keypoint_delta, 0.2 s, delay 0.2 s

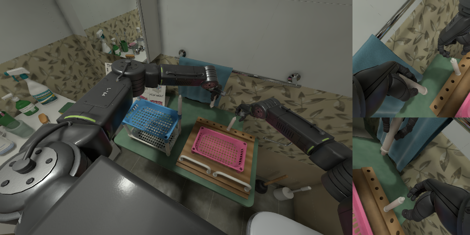R 340 548 433, 0 100 0, 2 0 100, 29, tips 12 18 105, 20 60 105, 5 60 106, -8 34 55, -18 33 50. L 199 476 502, 1 100 0, -66 0 -75, 10, tips 11 -28 104, 21 -50 105, 5 -51 105, -9 -36 47, -18 -35 43. Base. Head 28 52. Camera 708, 0 79 62, 100 0 0

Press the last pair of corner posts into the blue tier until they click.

R484560507500500497500500506t500500500i500500500m500500500l500500500 L495495503506500508493500493t504481493i498510496m500508496r500500500l501501501 B500500500
